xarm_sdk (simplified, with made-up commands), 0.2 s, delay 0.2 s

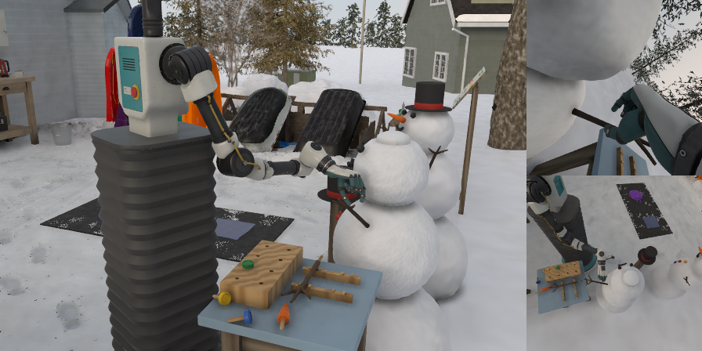R 477 -456 892, -7 -44 -90, 45 -82 36, 17, tips 14 24 124, 16 69 126, 6 43 74, -10 40 66, -21 39 60. Base. Camera -805 -1447 1451, 63 72 -28, 75 -66 0
arm.set_servo_cartesian([476.8, -455.7, 892.0, 158.2, 14.9, 23.2])
arm.set_gripper_position(153)
arm.move_thumb(14.4, 24.1, 124.1)
arm.move_index(15.5, 69.4, 125.5)
arm.move_middle(6.2, 43.4, 73.8)
arm.move_ring(-10.0, 40.2, 65.9)
arm.move_little(-21.0, 38.9, 59.5)
base.move(0.0, 0.0, 0.0)

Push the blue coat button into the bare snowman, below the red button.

arm.set_servo_cartesian([421.5, -473.2, 944.2, 161.5, 16.0, 17.1])
arm.set_gripper_position(283)
arm.move_thumb(15.4, 14.1, 124.1)
arm.move_index(15.5, 79.4, 125.5)
arm.move_middle(6.2, 43.4, 73.9)
arm.move_ring(-10.1, 40.0, 65.0)
arm.move_little(-20.7, 38.7, 59.6)
base.move(0.0, -0.1, 0.0)
